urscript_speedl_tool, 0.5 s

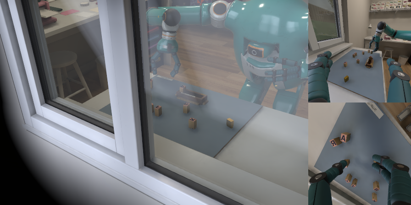R 11 659 1387, -17 97 -16, 98 19 11, 60, tips 0 -39 146, 12 38 147, -12 38 147. L 377 532 1117, -95 7 32, 32 2 95, 126, tips 0 75 145, 12 -74 147, -12 -74 147. Camera 1521, -3 50 86, 100 5 0

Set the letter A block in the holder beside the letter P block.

speedl(in_tool([0.033, -0.038, 0.001, 0.16, 0.30, -1.21]), a=5) # right
rq_move(134) # right
set_thumb([0.000, 0.000, 0.000]) # right
set_index([0.000, 0.000, 0.000]) # right
set_middle([0.000, 0.000, 0.000]) # right
speedl(in_tool([0.000, 0.000, 0.000, 0.00, 0.00, 0.00]), a=5) # left
rq_move(0) # left
set_thumb([0.000, 0.000, 0.000]) # left
set_index([0.000, 0.000, 0.000]) # left
set_middle([0.000, 0.000, 0.000]) # left
